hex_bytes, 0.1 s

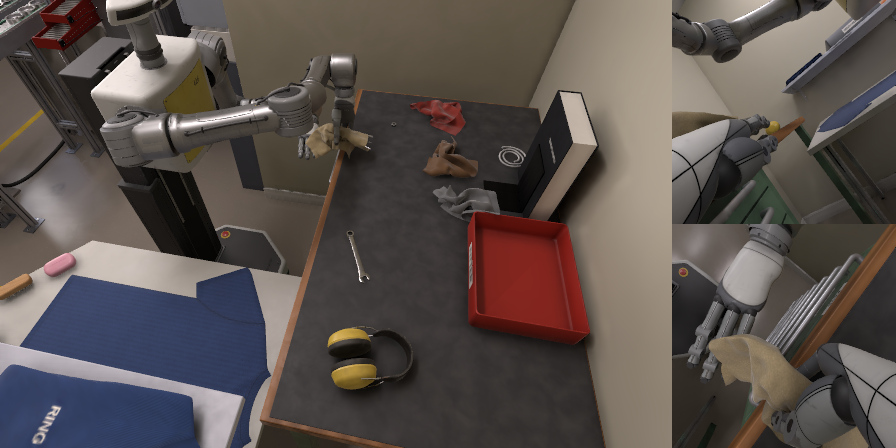R -2 835 1010, -13 57 -81, 19 82 54, 0, tips 19 50 131, 25 61 135, 7 60 134, -11 60 132. L -119 980 1073, 2 77 -64, -2 64 77, 39, tips 31 -105 101, 29 -155 105, 5 -166 110, -19 -157 105. Base. Camera 1820, -1 78 62, 100 1 0

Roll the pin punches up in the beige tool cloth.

7B681A7DB800800800FFF8008008008008008008008008008008008008008008008008008009F1800800800800800800800800800800800800800800800
